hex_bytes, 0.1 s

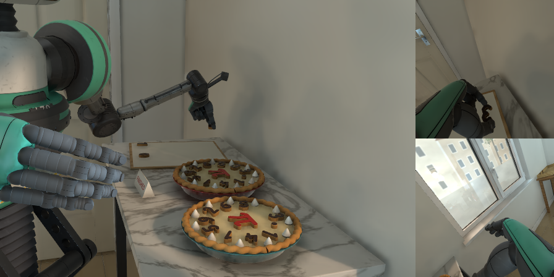R -134 146 446, 63 39 67, 75 -7 -66, 96, tips 15 -12 123, 21 106 124, 4 106 125, -13 107 122, -28 104 102. L 25 367 1537, 37 92 12, 30 0 -95, 18, tips 15 -24 124, 15 -70 125, 6 -44 64, -10 -42 57, -22 -41 52. Base. Camera 473, 1 27 96, 100 -3 0

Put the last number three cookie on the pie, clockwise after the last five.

80080080080080080000080080080080080080080080080080080080080080080083B8E380B76382F97DF8B800800800800800800800800800800800800800800800800800800
